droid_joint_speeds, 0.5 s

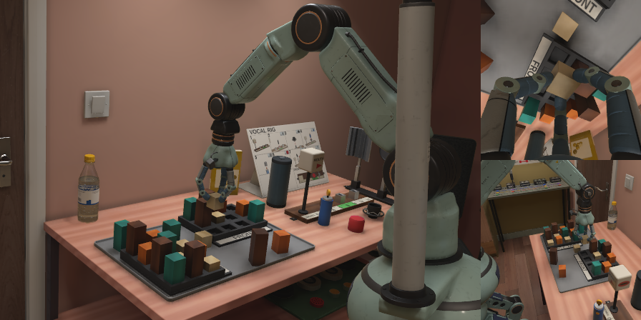R joints 6 34 94 2 43 2, 511 -58 133, 1 0 -100, 99 -17 0, 32, tips 0 -20 145, 23 13 146, -22 12 146. Torso joints 241. Base. Camera -327 1061 646, 55 -79 -28, -80 -59 11

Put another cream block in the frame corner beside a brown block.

[0.00, 0.19, 0.01, 0.01, -0.21, -0.01, 0.88, 0.000, 0.000, 0.000, 0.000, 0.000, 0.000, 0.000, 0.000, 0.000, 0.000, 0.000, 0.000, 0.000]
